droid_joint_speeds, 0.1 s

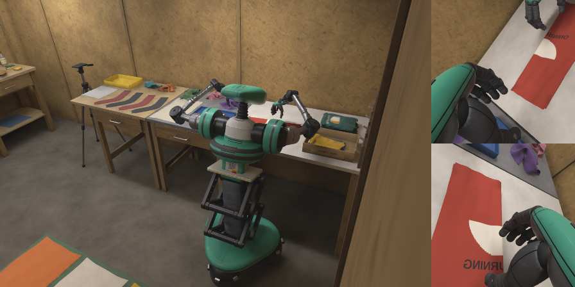R joints 91 29 -61 77 88 -74 -25, 628 -42 94, 0 2 -100, 38 92 2, 57, tips 15 11 125, 21 83 126, 4 83 125, -13 83 121, -28 85 110. L joints 64 76 -22 122 88 -74 10, 501 248 194, 13 -7 -99, -84 52 -14, 52, tips 15 -13 124, 21 -80 125, 4 -81 125, -12 -81 122, -28 -82 109. Torso joints 142. Base. Camera -1386 -656 1164, 74 42 -53, 46 -88 -5

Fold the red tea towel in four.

[-0.02, -0.22, 0.01, -0.24, 0.17, -0.15, -0.55, 0.41, 0.000, 0.000, 0.000, 0.000, 0.000, 0.000, 0.000, 0.000, 0.000, 0.000, 0.000, 0.000, 0.000, 0.000, 0.000, -0.32, 0.51, 0.25, 0.21, 0.43, 0.38, -0.11, 0.46, 0.000, 0.000, 0.000, 0.000, 0.000, 0.000, 0.000, 0.000, 0.000, 0.000, 0.000, 0.000, 0.000, 0.000, 0.000, 0.000, 0.000, 0.000, 0.00]
